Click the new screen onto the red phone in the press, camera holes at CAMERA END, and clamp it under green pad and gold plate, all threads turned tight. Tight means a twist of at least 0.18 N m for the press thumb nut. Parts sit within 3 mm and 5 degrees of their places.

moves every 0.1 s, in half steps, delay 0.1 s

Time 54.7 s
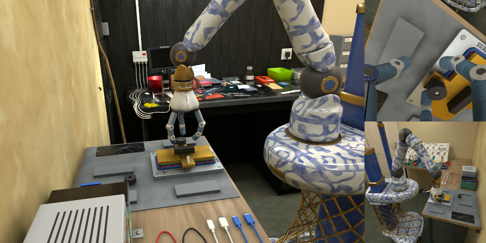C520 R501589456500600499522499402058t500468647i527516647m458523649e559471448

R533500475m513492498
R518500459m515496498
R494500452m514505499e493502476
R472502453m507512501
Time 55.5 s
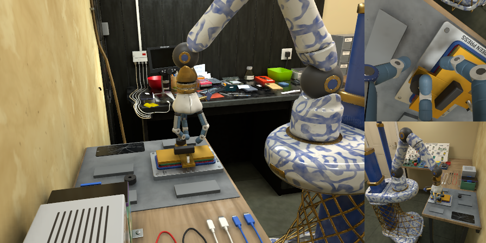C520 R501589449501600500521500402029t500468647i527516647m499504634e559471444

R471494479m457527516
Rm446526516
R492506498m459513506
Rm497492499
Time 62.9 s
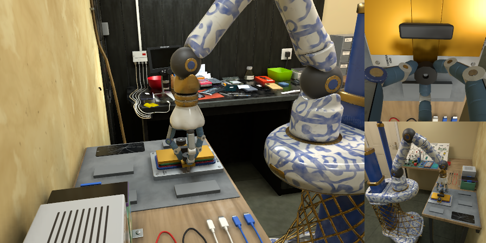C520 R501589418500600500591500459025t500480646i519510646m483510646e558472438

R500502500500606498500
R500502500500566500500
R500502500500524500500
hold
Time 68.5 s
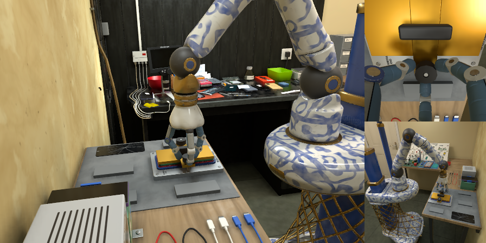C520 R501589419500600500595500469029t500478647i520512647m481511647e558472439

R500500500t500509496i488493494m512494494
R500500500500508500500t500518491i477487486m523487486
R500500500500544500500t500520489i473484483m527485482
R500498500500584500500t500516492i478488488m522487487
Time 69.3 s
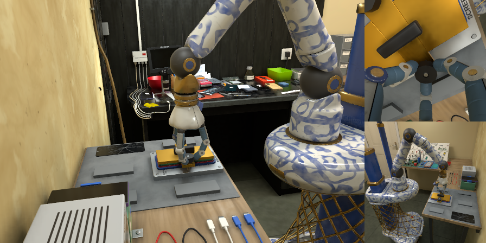C520 R501589419500600500560500420025t500481646i520510646m484511646e559472435

R500498498500608498500
R500498498500608500500i476492488m519486488e509502472
R500498500500606500500t500518491i473491486m521485486
R502498500500606500500t500521490i470490484m523483484
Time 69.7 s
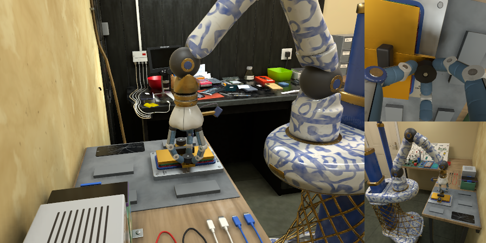C520 R501589419500600500473500404025t500480646i520508646m485511646e560472431

R502498498500608498500t500523488i467489481m525481481
R502496498500602498500m523479482
R500496496500562500500i466491481
Ri466492481m521477482
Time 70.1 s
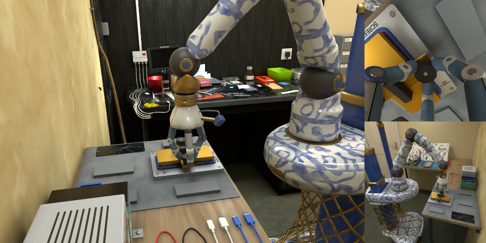C520 R501589419500600500413500451024t500480646i521507646m487513646e562473426

R500496496500504500500i465493481m521476482
R500496496500502500500
Rt501522488i465494481m520475482
R500496496500506500500
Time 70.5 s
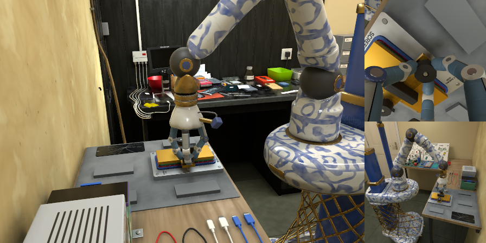C520 R501589419500600500409500459024t500480646i521507646m487513646e562473425

R500498496500524500500t501522488i464495480m520474481
R500496496500540500500
R500496496500532500500t501523488i464496480m519473481
hold
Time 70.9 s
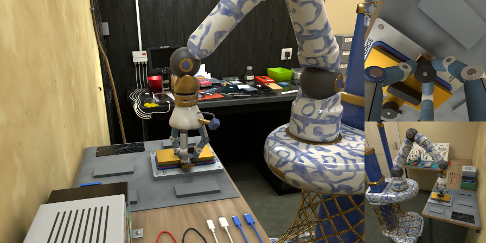C520 R501589419500600500403500474024t500480646i519508646m486512646e562473424

hold
R500498496500544500500t501523488i467493481m519472481
R500498496500588500500
R500496496500604500500
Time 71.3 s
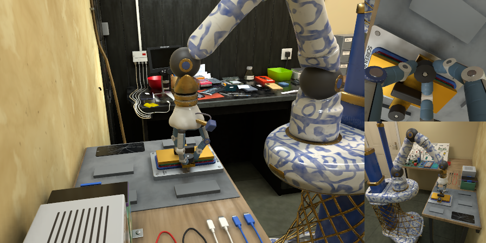C520 R501589419500600500400500492023t500480646i518510646m486512646e562473423

R500496496500598500500
R500498496500564500500t501523487i468494481m519470480
hold
Rt501523487m517468479
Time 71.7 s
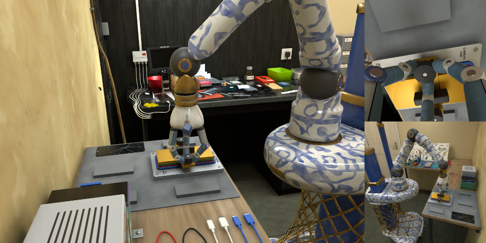C520 R501589419500600500415500552024t500480646i518509646m487514646e563474419

hold
R498496496498508502500t501523487i467496482m517467479
R498496496498528502500t501523487m517466479e504502488
R498496496500544500500t501524487i468497482
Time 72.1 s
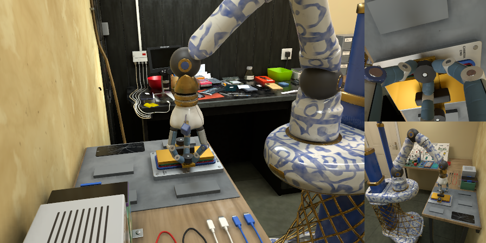C520 R501589419500600500416500554024t500479646i518509646m486513646e564474419

R498496496500534500500t501524487
Rt501524487
R502498500t501525487i471499484
Rt501525487
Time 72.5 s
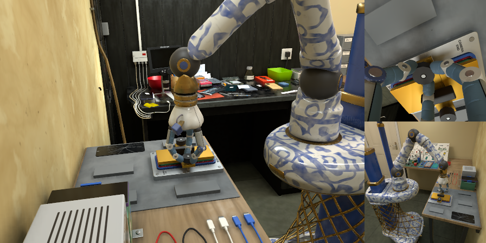C520 R501589419500600500429500570023t500479646i515507645m485515647e564475417

R504498500500506500500t501525487i471500484
R504498500500526500500t501524487
R502498500500542500500t501524487
R504498500500532498500t501524487i471501485m518464478
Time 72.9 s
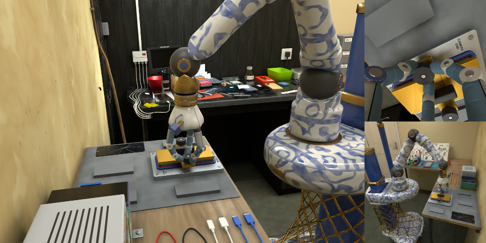C520 R500589418499600500434500575023t500479646i515507645m486516647e564475416

Rt501524487i471503485
Rt501523487m517462478
Rt501523487i471504485
Rt501518491i477500489m515470484
Rt500506497i493500497m507490496
Rt500499500i500501500m499500500
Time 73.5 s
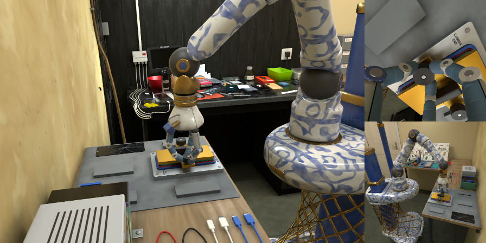C520 R500589418500600500445500583022t500480646i515506645m487518646e564476415

Rt500499500i500501500m498500500
R502498502t500498500i500502500m497500500
R502498502t500498500i500502500m497499500
Rt500494500i505505500m492500500
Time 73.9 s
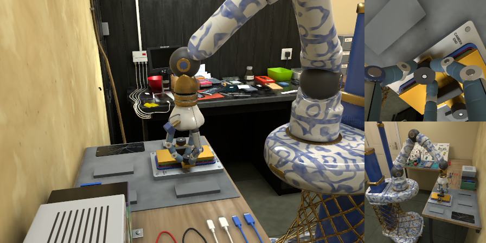C520 R501589418500600500446500584028t500478646i518506646m486520646e564475415

Rt500493500i507508500m490498500
Rt500495500i508509500m491497500
Ri504505500m495496500
Rm498497500
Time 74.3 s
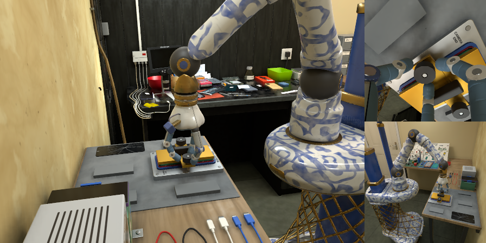C520 R501588419500600500446500584038t500472646i523512646m479519646e565475415

Rm499498500
Rt500500501i499499501
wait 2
R500476500t500498500i501501500m498500500
R500456504500494500500i502501500
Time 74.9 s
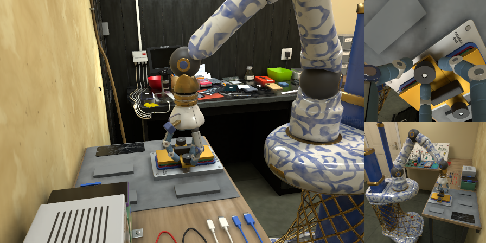C520 R501588419500600500446500584042t500471647i525514647m475515646e564475415

R499458518500466500500
R495472530500438500500t500499500
R491486538500422500500
R492496540500416500500
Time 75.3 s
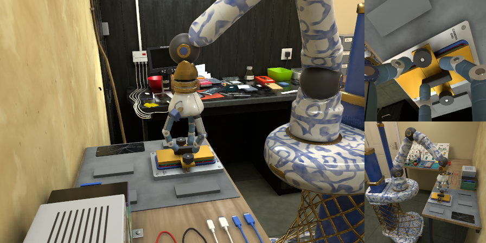C520 R501581422500600500427500568046t500469647i527515647m473515647e567472421

R492500540500416500500
R492500542500416500500
R492500540500414500500
R494500540500414500500
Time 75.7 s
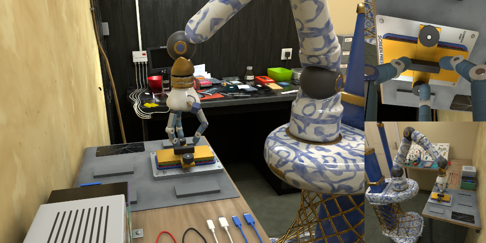C520 R499580431500600500401500510046t500469647i527515647m473515647e565470428

R494498540500414502500
R492498540500414502500
R492500540500416500500
R493504536500422500500
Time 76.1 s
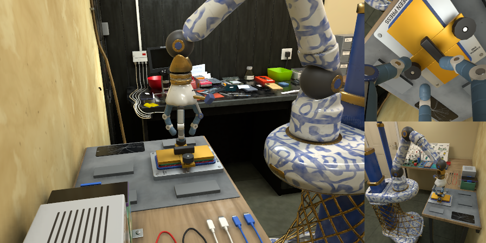C520 R497580440500600500415500447046t500469647i527515647m473515647e563470435

R497518528502442500500e486506507
R497532518502464500500e480512497
R498540506500484500500
R500538502500496500500
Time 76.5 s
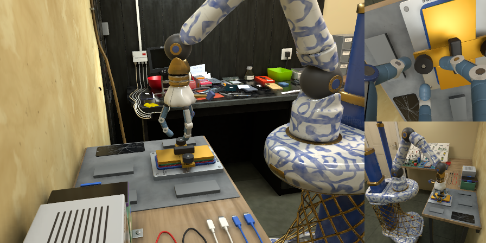C520 R496584446500600500446500416046t500469647i527515647m473515647e560471437

R500522502
R500506500
hold
hold
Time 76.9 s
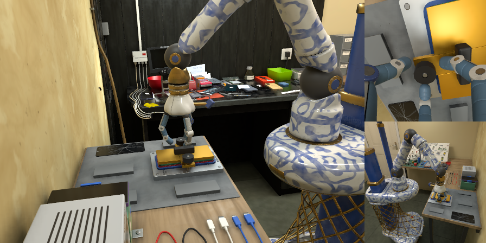C520 R496589446500600500448500415046t500469647i527515647m473515647e557473437

Rt500503500i497498500m503499500
Rt500509500i492496500m507496500
R500498502t500512500i489494500m510494500
Rt500511500i490494500m510494500
Rt500506498i491495497m508496497
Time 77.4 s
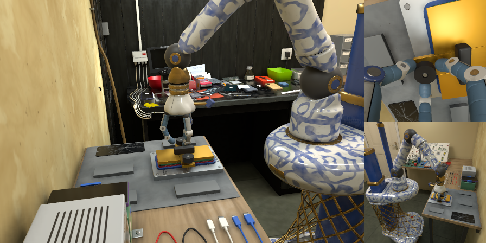C520 R496589446500600500448500415029t500478647i520511647m480511647e557473437

Rt500513493i483490490m517491491
Rt500521488i473484481m526485482
R500500500t500522488i473484481m526485482
Ri473484481m526486482
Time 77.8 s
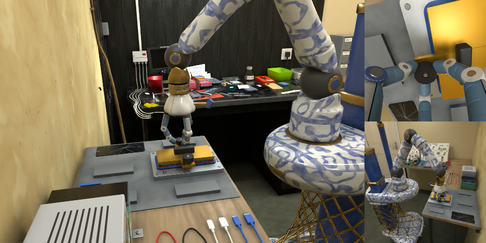C520 R496589446500600500448500415024t500480646i517510646m482509646e557473437

Rm526487483
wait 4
R500496500
hold
hold
R500496500500538500500
R500496500500576500500
R500496498500588500500
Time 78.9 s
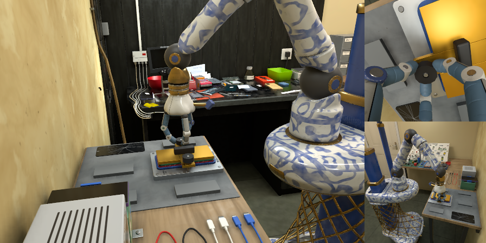C520 R496589447500600500432500427024t500480646i520508646m485511645e557473436

R502496496500590500500i469488481m520483485
R502496494500594500500i467491481m517481486
R500496496500594502500i466494481m516477486
R498494498500594502500i468498483m515474485e503504472
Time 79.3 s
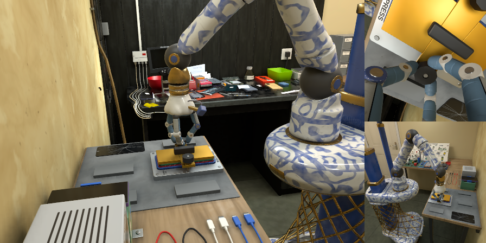C520 R497589446501600500401501486023t500481645i520500645m490517644e556474432

R498494500500592500500i467502484m513471485
R498494500500594500500i467504483m512469484
R498494500500588502500t501520489i467505483m511467484
R498494500500556502500t501520489i466506483m511466483
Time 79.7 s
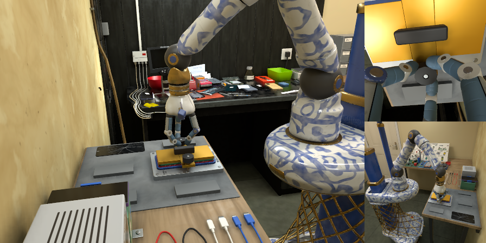C520 R497589446501600500414500551023t500481645i520499645m490518644e556475426

Rt501520489i466507484m511464483
Rt501521489i466509484m510464483
Rt501521488i465510483m510464482
Rt501516492i473508489m509471488
Rt500505498i491502497m504490497
Rt500499500i501500500m500501500
Rt500499500i501501500m499500500
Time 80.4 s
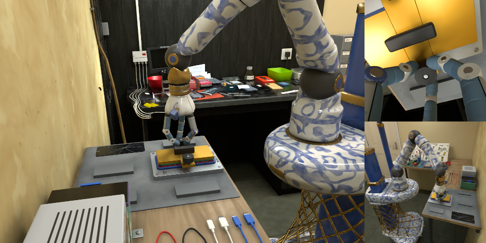C520 R497589446500600500423500563024t500481646i520499645m490518645e556476424

Rt500499500i501502500m498500500
Rt500499500i501502500m497500500
R498498502500502500500t500495499i505507500m493501500
Rt500492500i506511501m490498501
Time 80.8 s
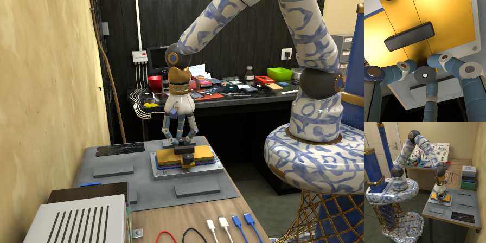C520 R496589446500600500423500564029t500477646i522500645m488520645e557476424

R500500500t500492500i504513501m490497501
Rt500497500i501509501m492496501
Rt500500501i499505501
Rm497498501
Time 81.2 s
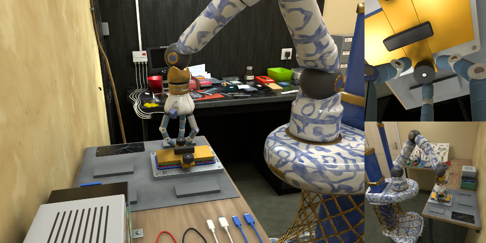C520 R496589446500600500424500565041t500470646i527511646m479517646e557476424

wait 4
Ri500501500
hold
R500502500
hold
hold
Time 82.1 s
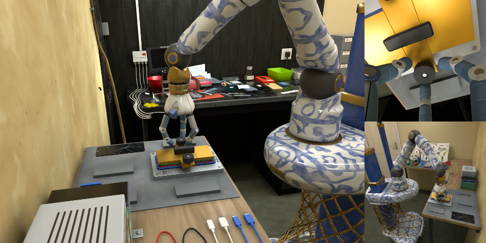C520 R496589446500600500424500565043t500471647i525515647m475515647e557476424

hold
R502472500t500495500i504502500m496502500
R502442500t500491500i507504500m492504500
R512418500i507504500
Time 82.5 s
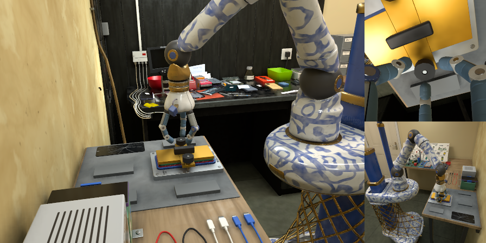C520 R496585446500600500424500565046t500468647i527515647m473515647e558475425

R524404501t500500499i501501500m499501500
R540400502t500498500i503502500m497502500
R550406500t500493500i507504500m493504500
R546426502t500486500i512507500m488507500
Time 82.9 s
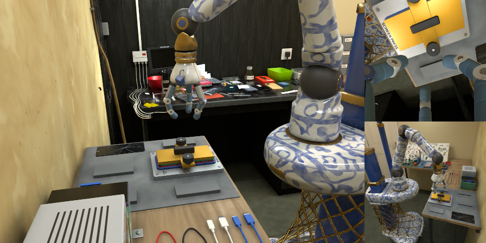C520 R501567446499600500424499565056t500464647i531518647m469518647e572467432

R534448501t500485500i513507500m487507500
R518472501
R506490500
hold
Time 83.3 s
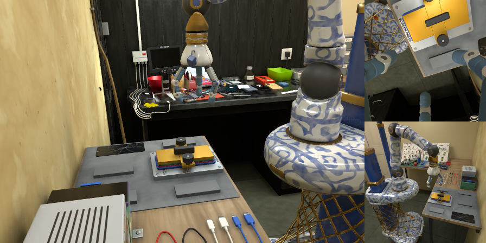C520 R509555447499600500424500565087t500448647i544525647m455525647e585463442

Ri501501500
hold
hold
hold
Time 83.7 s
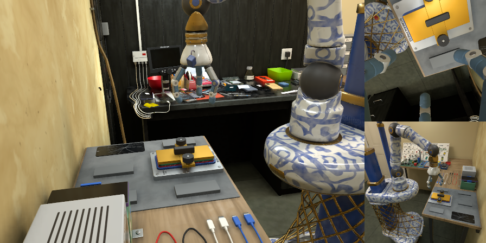C520 R509555446500600500424500565089t500447647i546526647m454526647e584463442

hold
hold
hold
hold
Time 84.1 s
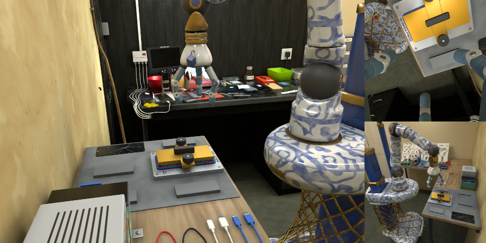C520 R509555446500600500424500565089t500447647i546526647m454526647e584463442

done
